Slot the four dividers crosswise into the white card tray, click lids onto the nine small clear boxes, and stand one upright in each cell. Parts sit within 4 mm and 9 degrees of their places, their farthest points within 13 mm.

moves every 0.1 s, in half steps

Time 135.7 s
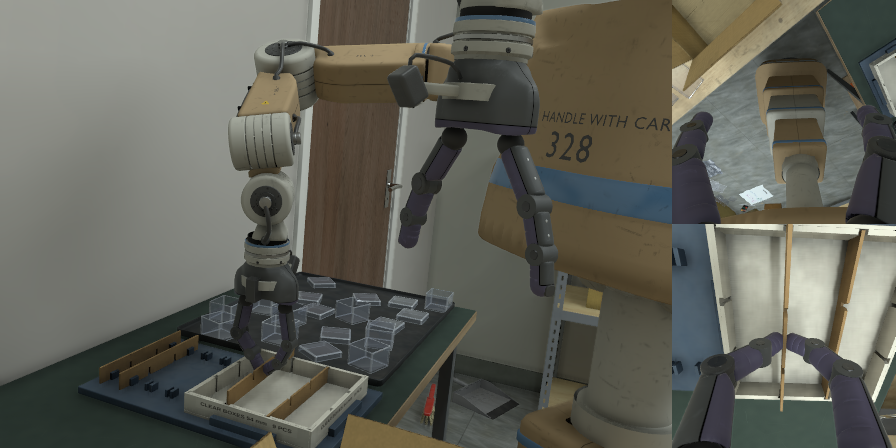C511 R482591456502600505591500459000t500493645i500507646e483491497 L528527373500600500447500585126t500575646i500426647e571448341

R503518500497502502500
R502520503495500503500
R504522502493500505500
hold
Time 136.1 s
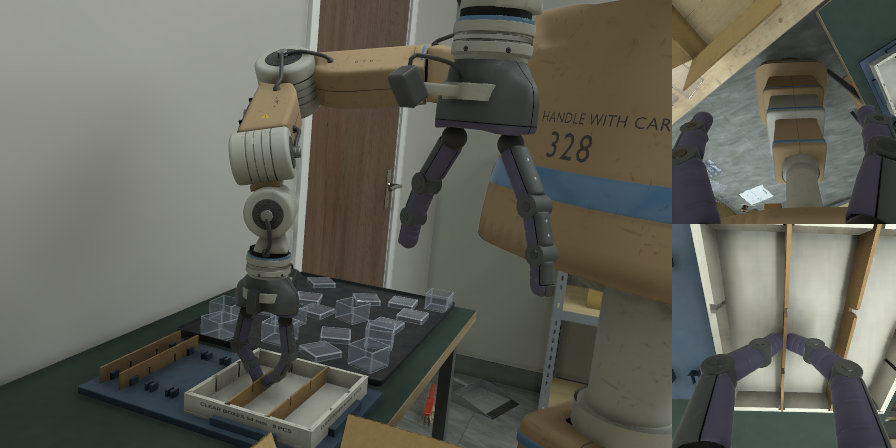C511 R482596457500600501591500458000t500493645i500507646e483494499 L528527373500600500447500585126t500575646i500426647e571448341

R503502500
hold
hold
R503496500t500507497i500490495
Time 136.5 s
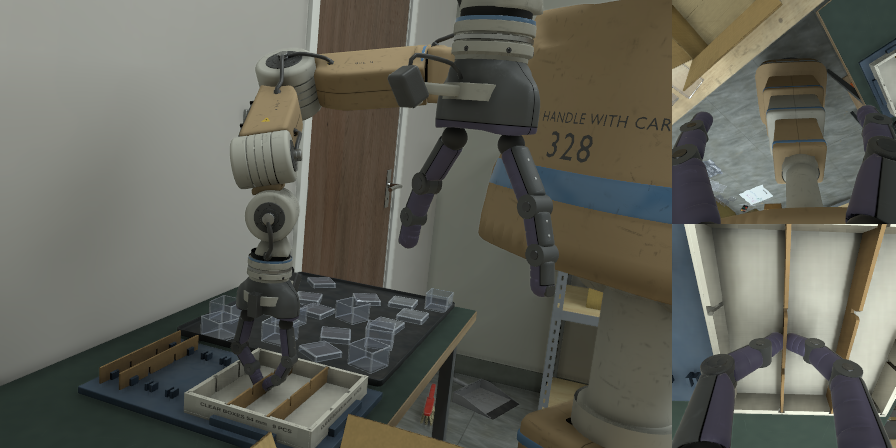C511 R482596457500600501591500458000t500493645i500507646e483495500 L528527373500600500447500585126t500575646i500426647e571448341

R503494500t500502499i500496499
Rt500499500i500501500
R503494498t500497500i500503500
R503482498t500495500i500505500
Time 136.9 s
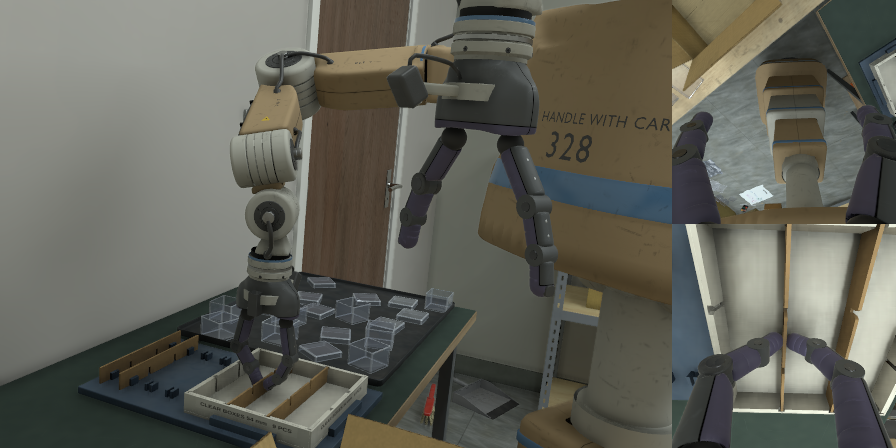C511 R483595456500600501591500458002t500491645i500510646e483494500 L528527373500600500447500585126t500575646i500426647e571448341

R500468500t500493500i500506500
R488460511
R471462521
R443476538
